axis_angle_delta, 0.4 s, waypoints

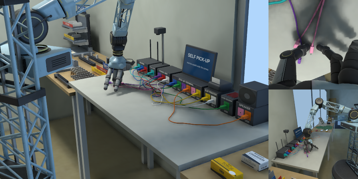R 708 48 24, -1 6 -100, -96 -29 0, 20, tips 0 -23 176, 30 123 159, 0 21 178, -30 125 157. Base. Camera -932 -1194 705, 78 53 -33, 55 -83 -4

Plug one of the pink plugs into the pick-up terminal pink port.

position: 0.1 0.3 -0.2; rotation: -0.08 0.08 0.99 0.5; gripper: 2.1; thumb: 0.0 0.0 0.0; index: 0.0 0.3 -0.3; middle: 0.0 0.0 0.0; ring: 0.0 -0.1 0.0
base: 0.0 0.0 0.0
